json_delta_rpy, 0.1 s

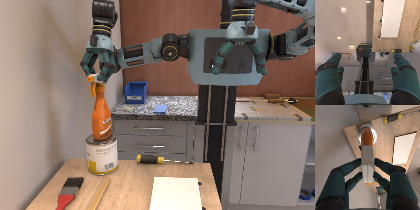R 362 -468 333, 30 -7 -95, 22 98 0, 18, tips 19 -16 130, 19 18 131, -19 18 131, -19 -17 130. L 410 -32 368, 0 0 -100, 0 -100 0, 112, tips 19 66 131, 19 -66 131, -19 -66 131, -19 66 131. Camera 1131 -216 470, -96 -7 -28, -7 100 0

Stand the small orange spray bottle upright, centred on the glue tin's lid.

{"right": {"position": {"x": 0.2, "y": -0.4, "z": -0.2}, "grip": 0.03, "thumb": {"thumb_x": 0.0, "thumb_y": -1.4, "thumb_z": 1.2}, "index": {"index_x": 0.0, "index_y": -1.0, "index_z": -0.5}}, "left": {"position": {"x": 0.5, "y": -0.6, "z": -0.2}}}
